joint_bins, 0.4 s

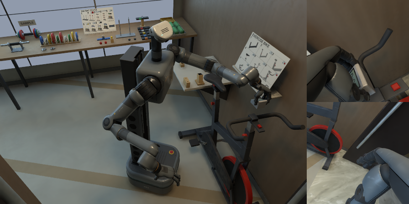R joints -43 26 40 128 71 -73 -40, 266 -501 893, 0 0 -100, 96 29 0, 96, tips 17 -13 122, 29 106 123, 6 107 125, -18 107 121. L joints 66 25 -46 82 31 -95 86, 707 43 1111, 7 -18 -98, -86 -51 4, 47, tips 17 -11 124, 26 -74 125, 6 -74 124, -15 -74 121. Torso joints 708. Base. Camera 420 -1100 2011, -26 70 -66, 95 32 -3

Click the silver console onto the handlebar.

128 128 128 128 128 128 128 255 128 128 128 128 128 128 128 128 128 128 128 128 146 103 115 87 124 138 128 85 128 128 128 128 128 128 128 128 128 128 128 128 128 128 128 128
